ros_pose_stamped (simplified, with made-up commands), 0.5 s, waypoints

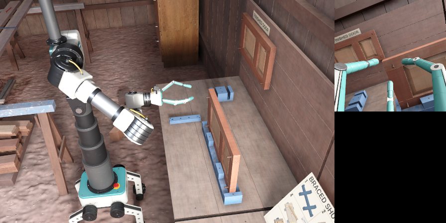R 567 -52 1050, 100 -1 0, -1 -64 -76, 65, tips 0 -39 199, 34 19 199, -34 19 199. Base. Camera 379 -1345 1972, 4 79 -62, 99 -9 -5
pose: {position: {x: 0.5671, y: -0.0525, z: 1.0496}, orientation: {x: -0.639, y: 0.302, z: -0.643, w: 0.294}}
gripper: {position: 0.0651}
thumb: {thumb_x: 0.0000, thumb_y: -0.0392, thumb_z: 0.1995}
index: {index_x: 0.0337, index_y: 0.0193, index_z: 0.1994}
middle: {middle_x: -0.0337, middle_y: 0.0193, middle_z: 0.1991}
base: {forward: 0.0000, left: 0.0000, turn_left: 0.000}

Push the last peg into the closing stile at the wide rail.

pose: {position: {x: 0.5659, y: -0.0530, z: 1.0514}, orientation: {x: -0.637, y: 0.302, z: -0.645, w: 0.294}}
gripper: {position: 0.0674}
thumb: {thumb_x: 0.0000, thumb_y: -0.0400, thumb_z: 0.1995}
index: {index_x: 0.0350, index_y: 0.0199, index_z: 0.1995}
middle: {middle_x: -0.0350, middle_y: 0.0198, middle_z: 0.1991}
base: {forward: -0.0002, left: 0.0001, turn_left: 0.000}
